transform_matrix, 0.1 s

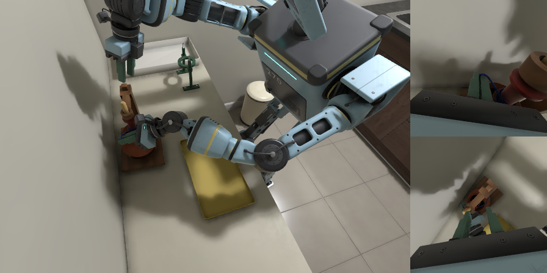R 669 -149 350, 25 -3 -97, -74 -65 -17, 34. L 760 -65 162, 84 -35 -40, -39 -92 -1, 2. Base. Camera 716 419 765, -30 -49 -82, -88 48 3
right matrix: 0.621 -0.741 0.255 0.669 -0.761 -0.648 -0.031 -0.149 0.188 -0.174 -0.966 0.350; gripper: 0.034
left matrix: 0.367 -0.389 0.845 0.760 -0.164 -0.921 -0.353 -0.065 0.916 -0.008 -0.402 0.162; gripper: 0.002
base: 0.000 0.000 0.000

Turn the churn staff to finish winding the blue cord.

right matrix: 0.661 -0.734 0.153 0.650 -0.745 -0.666 0.026 -0.198 0.083 -0.132 -0.988 0.353
left matrix: 0.357 -0.443 0.822 0.761 -0.185 -0.897 -0.402 -0.069 0.915 -0.009 -0.402 0.160; gripper: 0.000
